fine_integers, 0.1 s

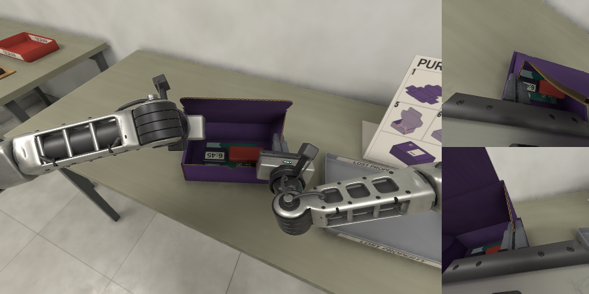R 468 -146 131, 98 -10 -16, -10 -99 -4, 2. L 478 86 152, 67 -3 -74, 0 -100 3, 2. Base. Head 0 50. Camera 117 0 516, 65 0 -76, 0 -100 0
46803,-14569,13086,23564,-1612,20157,224,47801,8637,15187,29048,124,11158,224,0,0,0,10,8687

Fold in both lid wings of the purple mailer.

46345,-14868,11919,22564,-708,21278,13,47075,8919,14009,28530,-697,12542,0,-11,-2,1,13,8685
